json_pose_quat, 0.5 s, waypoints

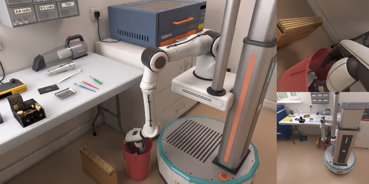R 326 334 242, 7 -23 -97, 96 26 0, 27, tips 21 33 176, 22 100 178, 9 62 105, -14 57 94, -30 56 84. Camera -401 1075 1279, 59 -63 -50, -74 -67 -2
{"arm": {"position": [0.326, 0.334, 0.242], "rotation": [0.098, 0.603, 0.789, -0.072], "gripper": 0.027, "thumb": [0.021, 0.033, 0.176], "index": [0.022, 0.100, 0.178], "middle": [0.009, 0.062, 0.105], "ring": [-0.014, 0.057, 0.094], "little": [-0.030, 0.056, 0.084]}}

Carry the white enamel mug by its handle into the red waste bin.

{"arm": {"position": [0.326, 0.334, 0.344], "rotation": [0.099, 0.603, 0.789, -0.073], "gripper": 0.038, "thumb": [0.021, 0.025, 0.176], "index": [0.021, 0.108, 0.178]}}
